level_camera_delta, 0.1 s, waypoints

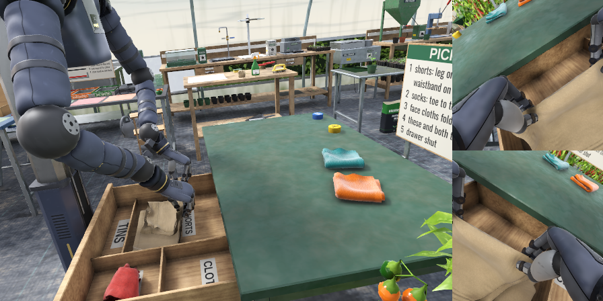R -187 523 814, -11 97 22, 96 5 26, 2, tips 21 36 124, 24 54 127, 5 50 127, -13 48 122, -28 49 109. L -214 523 984, -3 98 -21, -100 -5 -6, 2, tips 17 -32 125, 20 -49 125, 3 -47 125, -13 -47 121, -27 -49 109. Base. Camera 1317, -3 38 92, 100 9 0

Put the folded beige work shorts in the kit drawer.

R524532503502501491499t497529487i495480491m500489493r500499499l500500500 L524532503501500492498t501469487i499517492m502508496r501500501l500500500 B500500500
